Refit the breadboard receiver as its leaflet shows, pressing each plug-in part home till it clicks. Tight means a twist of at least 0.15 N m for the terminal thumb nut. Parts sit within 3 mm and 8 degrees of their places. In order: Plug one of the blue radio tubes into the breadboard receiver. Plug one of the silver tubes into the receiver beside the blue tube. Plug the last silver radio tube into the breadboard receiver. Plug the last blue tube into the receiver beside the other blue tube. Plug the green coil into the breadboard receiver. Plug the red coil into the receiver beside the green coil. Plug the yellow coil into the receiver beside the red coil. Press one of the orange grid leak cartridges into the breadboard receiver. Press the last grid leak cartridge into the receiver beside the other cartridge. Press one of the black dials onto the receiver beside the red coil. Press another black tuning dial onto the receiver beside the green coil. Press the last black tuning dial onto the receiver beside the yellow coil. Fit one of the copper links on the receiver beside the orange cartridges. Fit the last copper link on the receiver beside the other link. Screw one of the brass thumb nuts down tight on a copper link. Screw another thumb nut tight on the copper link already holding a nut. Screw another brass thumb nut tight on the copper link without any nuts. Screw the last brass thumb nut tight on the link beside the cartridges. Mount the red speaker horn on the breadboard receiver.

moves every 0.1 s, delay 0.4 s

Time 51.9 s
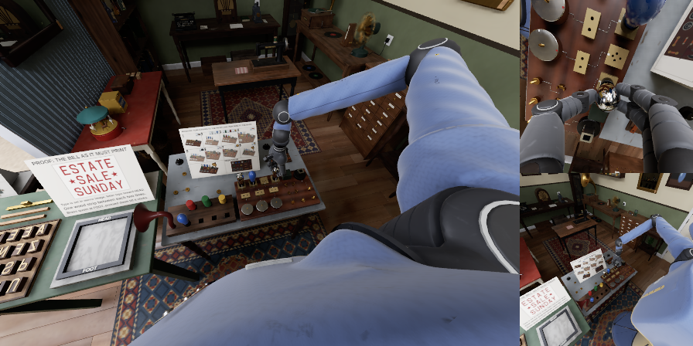C554 R525688393499600501451499587028t500474675i515525677m485523677e620552384 E480554

hold
hold
R499500498t500516494i500486496m500488496
Rt500501500i500499500m500499500
R499499498t500498500i500501500m500501500
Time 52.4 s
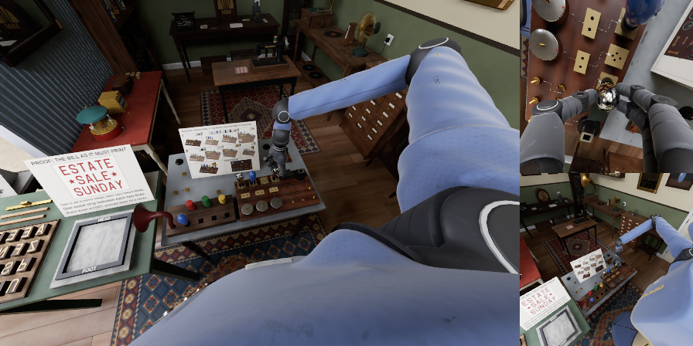C554 R525687393499600501451499587028t500474675i515525677m485524677e621552383 E480554

R499497498t500498500i500503500m500503500
R499487498t500497500i500503500m500503500
R499475498501499500500t500492500i500509500m500509500
R498464497501495500500t500488501i500512500m500512500
R494458495500488499500t500492501i500509500m500510500e502473499
R482453488499480499500e491471504
R469453480499472499500m500501500e480471509
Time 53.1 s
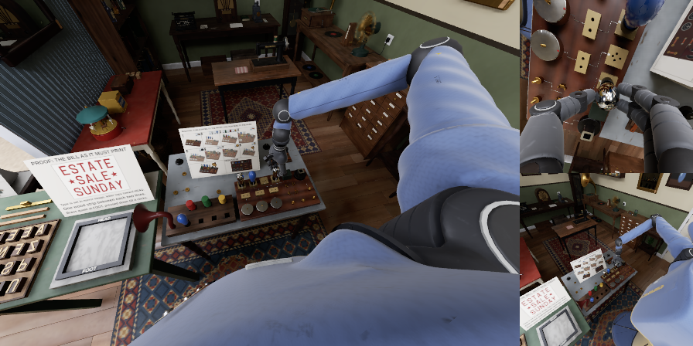C554 R525685392499600501451499587036t500470676i515528678m485528678e621551383 E480554

R459459474500467499500e466474514
R452467471500465499500e458476517
R450477469499464499500e450481518
R450482469499464499500e447484516
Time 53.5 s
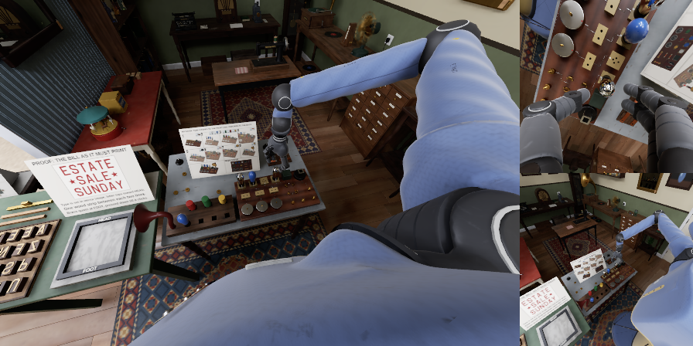C554 R521668391499600501437498578056t500460677i515539678m485538678e621541383 E480554

R451485471500465499500e449486515
R452489471500464500500e449489512
R452490473500465500500e446485509
R452492472499465500500e440473504
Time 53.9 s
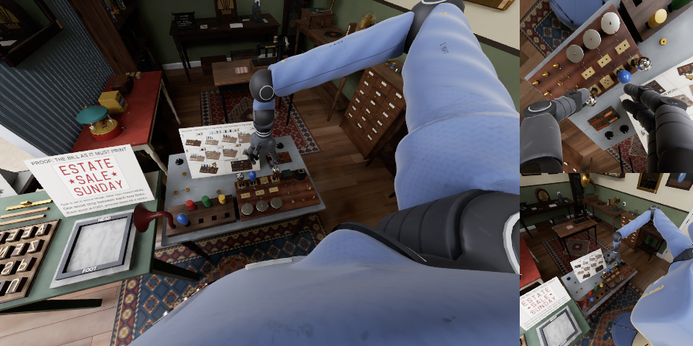C554 R504653379499600501407499538056t500460677i515539678m485538678e604531390 E480554

R452493473499464500500e441472501
R453494474500464500500e446482500
R454497473500465500500e447491499
R453497474500465500500e449494498
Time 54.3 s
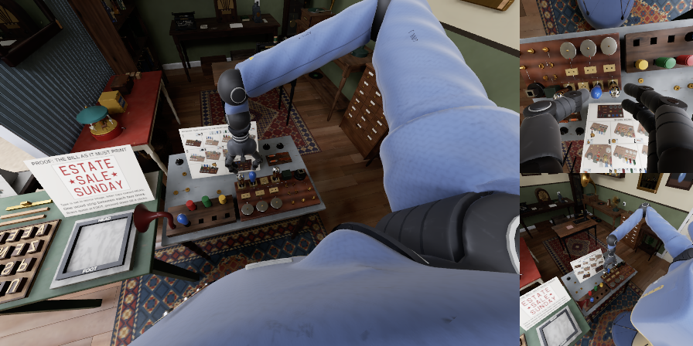C554 R484648367500600501401500486056t500460677i515539678m485538678e579525395 E480554

R452499473499465500500e447494495
R452501472499464500500
R450504472500464501500
R450507471500465501500e445501488
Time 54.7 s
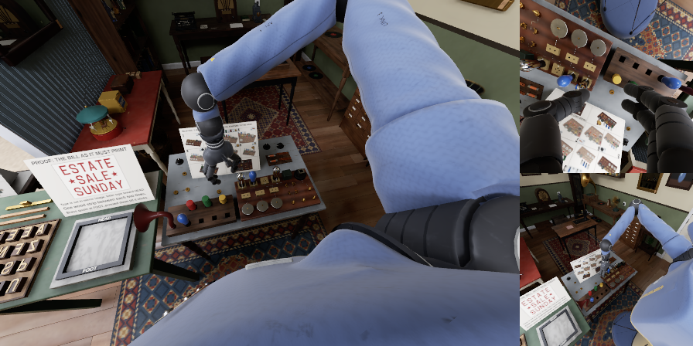C554 R464645356500600501422501438056t500460677i515539678m485538678e553516395 E480554

R449512469500465500500e441502485
R449517469500465500500e443506484
R452526470500466501500e446513483
R457534473500468501500
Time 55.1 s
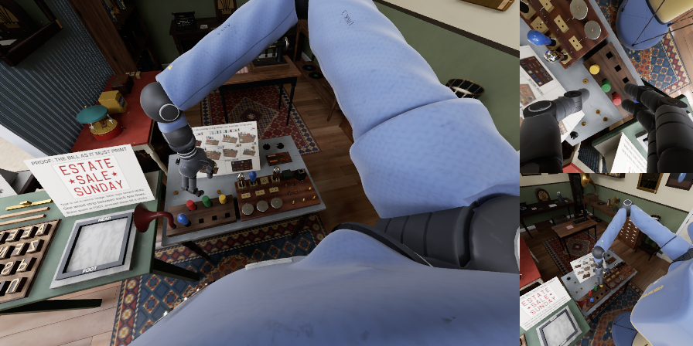C554 R444646344500600500464500407056t500460677i515539678m485538678e529514392 E480554

R469539479500473501500
R480541486500479501500e474533493
R491537493500486501500e489532500
R498531498500492501500
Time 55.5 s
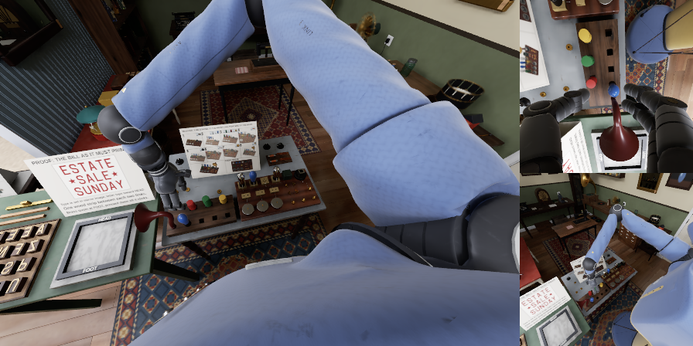C554 R423653332501600500515500401056t500460677i515539678m485538678e503517384 E480554

R501521499
R501513499
R500507499
R500504499
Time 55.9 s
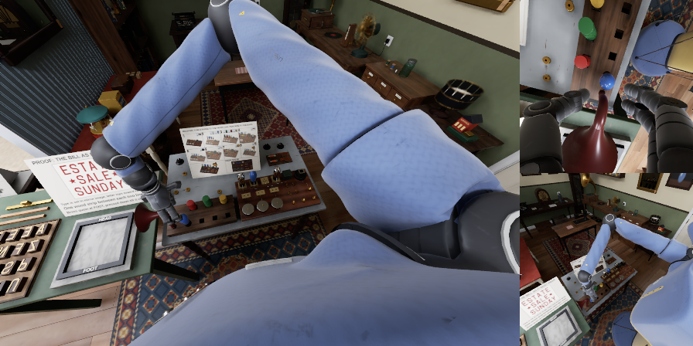C554 R414669325501600500546499411056t500460677i515539678m485538678e490530380 E480554

hold
R500502499
hold
hold
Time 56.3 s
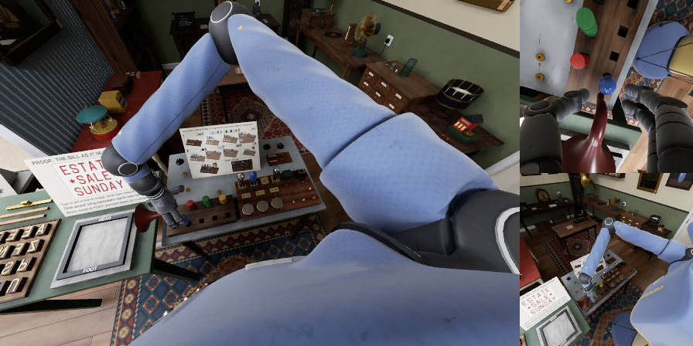C554 R414676325500600500548500413056t500460677i515539678m485538678e488535380 E480554

hold
R500512499t500505500i500495500m500495500
R500523499
R500529499t500505500i500495500
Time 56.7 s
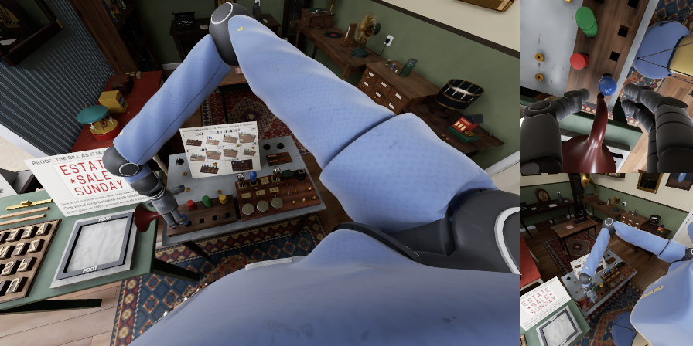C554 R414676325500600500548500412056t500460677i515539678m485538678e489535380 E480554

R500528499t500505500i500495500m500496500
R500522499t500505500i500495500m500496500
R500514498t500505500i500495500m500496500
R500507499t500505500i500495500m500496500
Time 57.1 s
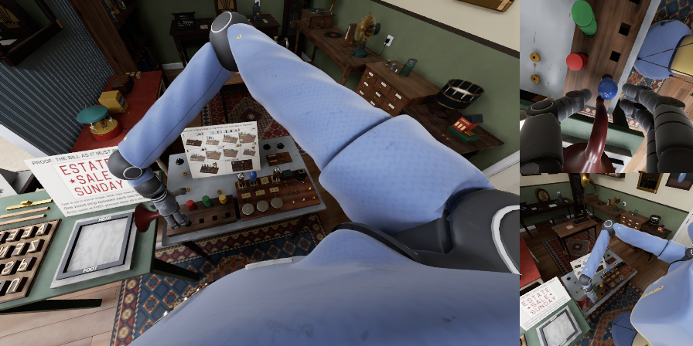C554 R414682325500600499548499412048t500464677i515535678m485534678e488539380 E480554

Rt500505500i500495500m500496500
Rt500505500i500495500m500496500
R500500499t500501500i500499500m500496500
Rt500499500m500496501
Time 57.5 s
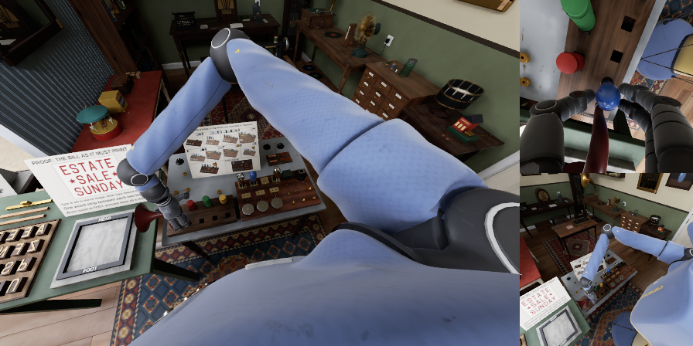C554 R414690325500600499548499412038t500470677i515530678m485530678e487546379 E480554

Ri500500499m500499500
Rt500514496i500489497m500492498
Rt500525490i500482494m500485494
R500499499t500527489i500480494m500483494
R500492499i500480494m500483494
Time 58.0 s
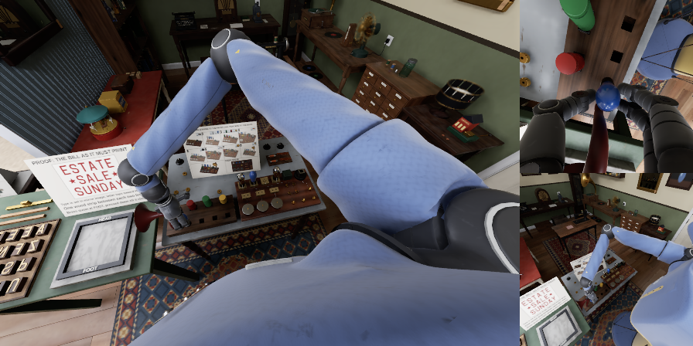C554 R414690325500600500548500412033t500472677i515528679m485526678e487546380 E480554

R501485500t500523491
R510482503500505500500i500479493
R523482506500513500500
R539478513500524500500e542486520
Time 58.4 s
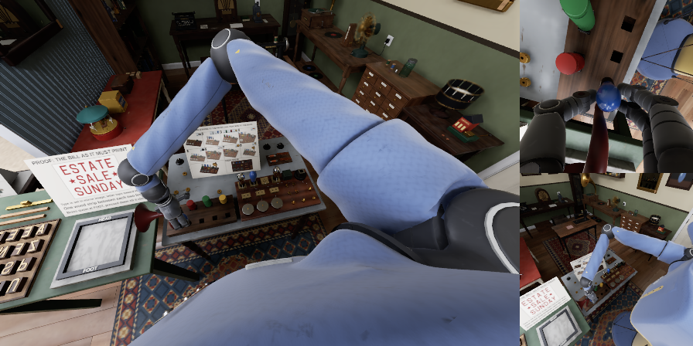C554 R414690325500600500548500412028t500475676i515527678m485525678e487546380 E480554

R550474518500532500500t500525490i500478493m500481493
R553473520500536500500t500528488i500475491m500479492
R552475519500537499500t500531486i500473490m500476491
R548477519500538499500t500532485i500472489m500475490e558486516
